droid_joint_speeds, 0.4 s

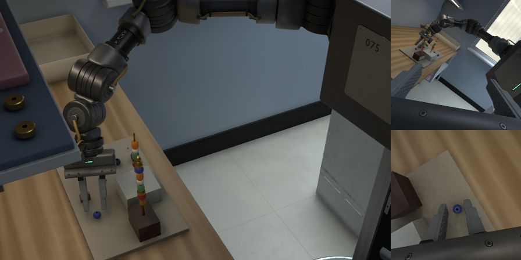R joints 91 40 -115 72 -42 21 -116, 651 -309 56, 19 41 -89, 91 -42 0, 28. L joints 11 53 26 136 -63 40 -79, 352 246 335, 12 -99 -12, -93 -15 34, 110. Torso joints 738. Camera 915 523 972, -41 -65 -64, -84 54 0

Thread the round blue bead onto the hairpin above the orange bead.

[-0.09, -0.02, 0.00, -0.05, 0.06, -0.02, -0.02, 0.75, 0.00, 0.00, 0.00, 0.00, 0.00, 0.00, 0.00, 0.00, 0.000]
